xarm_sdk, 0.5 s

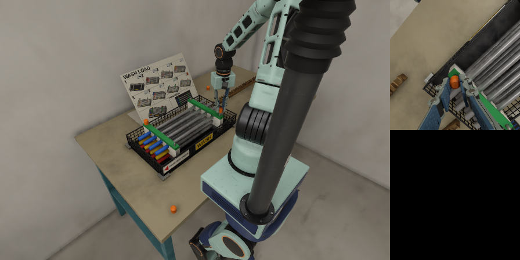R 357 -241 150, 0 0 -100, 49 87 0, 21. Base. Camera -178 450 752, 55 -52 -65, -70 -71 -1
arm.set_servo_cartesian([356.9, -240.5, 149.5, -179.9, -0.1, 150.5])
arm.set_gripper_position(128)
base.move(0.0, 0.0, 0.0)

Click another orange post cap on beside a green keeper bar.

arm.set_servo_cartesian([357.3, -240.1, 131.2, -179.9, 0.1, 150.5])
arm.set_gripper_position(0)
